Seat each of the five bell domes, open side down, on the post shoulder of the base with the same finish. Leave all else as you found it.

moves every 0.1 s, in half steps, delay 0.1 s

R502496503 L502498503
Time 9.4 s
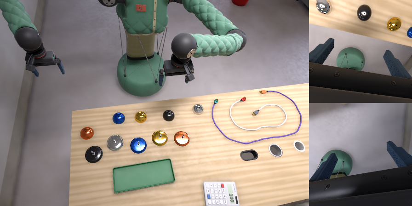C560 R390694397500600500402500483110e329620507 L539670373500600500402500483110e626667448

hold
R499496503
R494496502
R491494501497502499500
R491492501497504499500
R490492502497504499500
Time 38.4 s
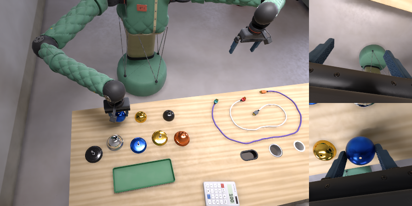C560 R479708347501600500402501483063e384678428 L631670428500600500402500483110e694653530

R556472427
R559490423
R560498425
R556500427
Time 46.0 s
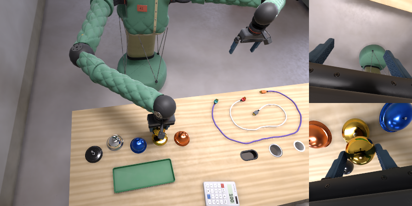C560 R527707329500600501402500482063e434673413 L631670427500600500402500483110e694653529

R503508493
hold
hold
R499496503
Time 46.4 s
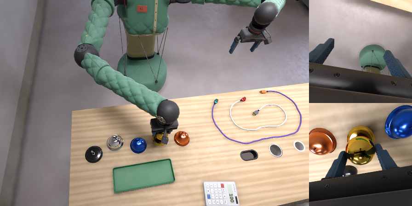C560 R528709328500600500402500482063e435673413 L631670427500600500402500483110e694653530

hold
hold
R496510501
R494524499 L497496502
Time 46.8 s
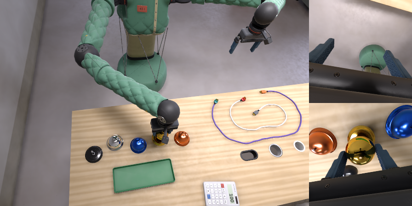C560 R528709328500600500402500482063e435674413 L631670427500600500402500483110e694653529

R494530499
R497528499
R498522501
R498512504
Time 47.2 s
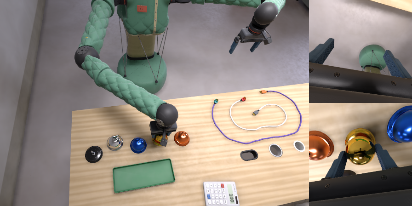C560 R528716327500600500402500482063e435677413 L631670427500600500402500483110e694653529

R497504502
R497502502
R498502501
R498502501
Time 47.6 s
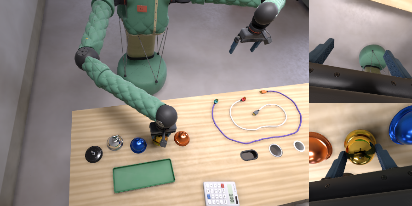C560 R528718327500600500402500482063e435678413 L631670427500600500402500483110e694653529

hold
R497498502
hold
hold
R498502501
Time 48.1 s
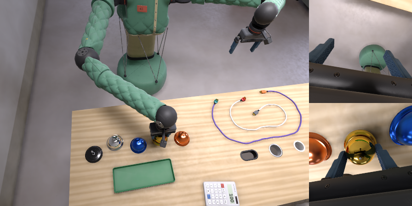C560 R528718327500600500402500482063e434679413 L631670427500600500402500483110e694653529

R498506501
R499506503
R498504504500500500523
R497502502
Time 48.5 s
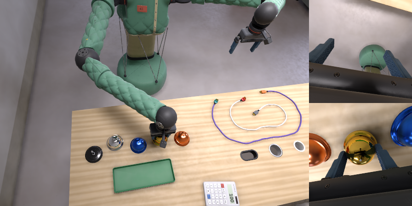C560 R528720327500600500402500482063e434680413 L631670427500600500402500483110e694653529

hold
hold
R499494503
R499482503
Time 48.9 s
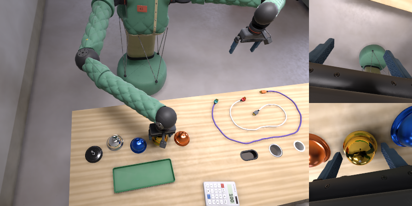C560 R528720327500600500402500482086e435680413 L631670427500600500402500483110e694653529

R499468506
R503446518e513476498 Le498504490
R511432534e507468500
R521442556
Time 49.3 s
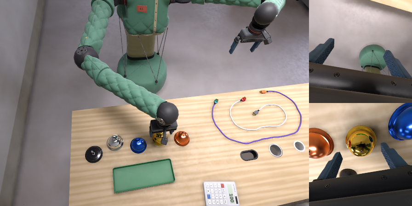C560 R529710331500600500402500482086e433674413 L631670427500600500402500483110e694653529

R530466574
R532484585
R533494587
R529502577
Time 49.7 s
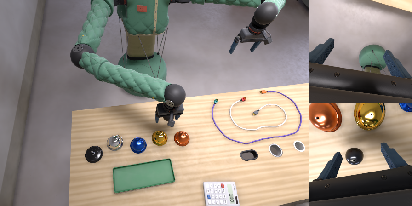C560 R536706348500600499402500482086e430675413 L631670427500600500402500483110e694653529

R524508566e503512501
R515514546e509514499
R507514524e513516498
R502508510
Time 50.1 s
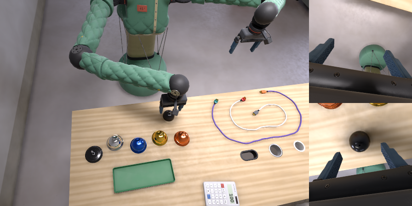C560 R540709358500600500402500483086e428677413 L631670427500600500402500483110e694653529

hold
R498496501
hold
R498498501
R498510501
R498522501
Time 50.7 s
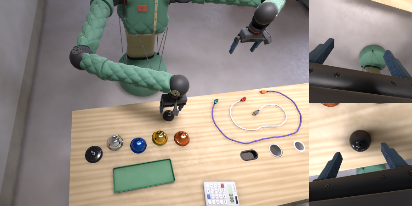C560 R540710358500600500402500482086e428678413 L631670427500600500402500483110e694653529

R497536502
R497548502
R498546501
R498534501
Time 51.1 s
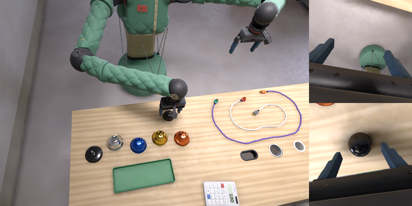C560 R540719358500600500402500482086e428683414 L631670427500600500402500483110e694653529

R499524503
R498514504500500500468
R498504501
hold
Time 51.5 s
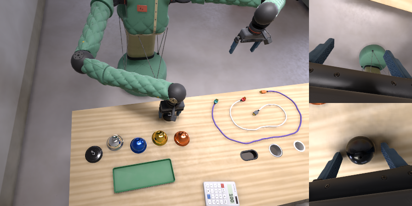C560 R540724358500600500402500482069e428686414 L631670427500600500402500483110e694653529

R498498501
hold
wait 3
R497480502
R494458499e512480496
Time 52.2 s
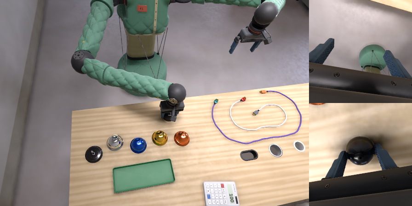C560 R540723358500600500402500482062e428685414 L631670427500600500402500483110e694653529

R485430493e508466497
R471414486e499462498 Le496504488
R447426473e482466503
R427454461
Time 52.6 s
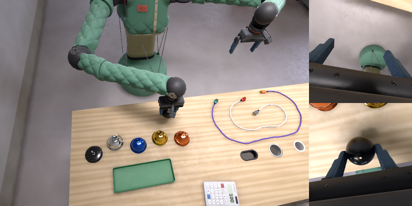C560 R534708355500600500402500482062e424676414 L631670428500600500402500483110e694654529

R413472451
R411492452
R407498450
R406498448e469498507
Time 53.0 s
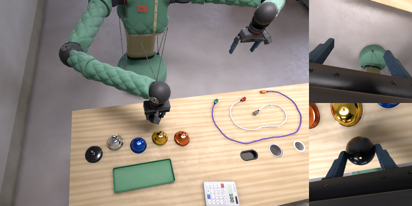C560 R515705343500600500402500482062e414675416 L631670427500600500402500483110e694654529

R410496451
R407496450
R408498452
R410498451
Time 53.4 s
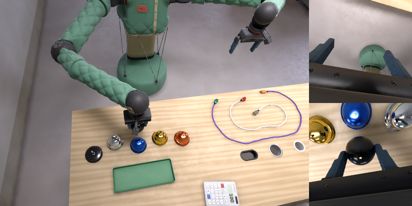C560 R495705332500600500402500482062e405675418 L631670427500600500402500483110e694654529

R407496450e485496503
R411496452e492494503
R410496451e497492502
R410498451
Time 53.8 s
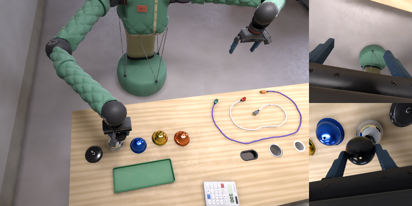C560 R475705320500600501402500482062e400673420 L631670427500600500402500483110e694654530

R407496450
R414498453
R422502457
R436506467
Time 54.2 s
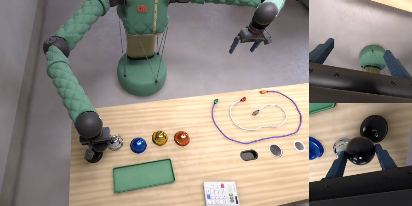C560 R456706309500600501402500482062e399672421 L631670427500600500402500483110e694654530

R459510480
R476512490
R491508497
hold
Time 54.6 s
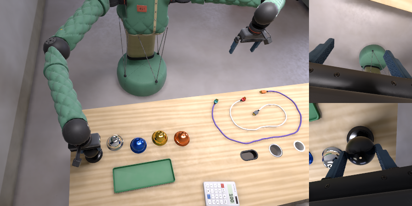C560 R450708306500600500402500482062e399673421 L631670427500600500402500483110e694654530

hold
hold
R498510504e517504493 Le496502488
R499524503
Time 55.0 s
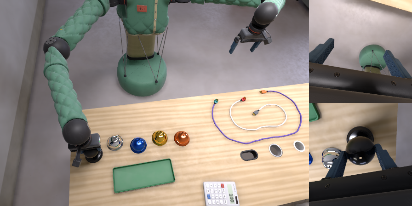C560 R450709306500600500402500482062e398673421 L631670427500600500402500483110e694654530

R498530501499500498500
R498530501
R497522502
R498512504
